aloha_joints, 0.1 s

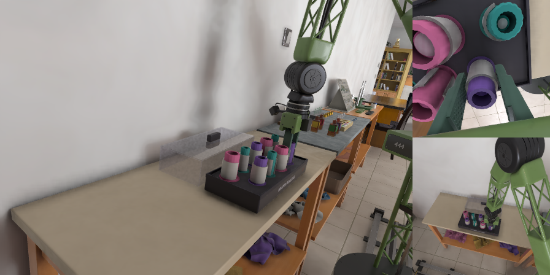R joints 8 39 135 -2 6 47, 621 -76 62, 0 0 -100, -80 -60 0, 41. Torso joints 654. Base. Camera 1114 600 332, -30 -91 -29, -95 28 11
[0.133, 0.689, 2.352, -0.038, 0.103, 0.829, 0.40, 0.654, 0.000, 0.000, 0.000]

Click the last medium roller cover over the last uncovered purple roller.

[0.132, 0.689, 2.352, -0.043, 0.102, 0.835, 0.45, 0.654, 0.000, 0.000, 0.000]
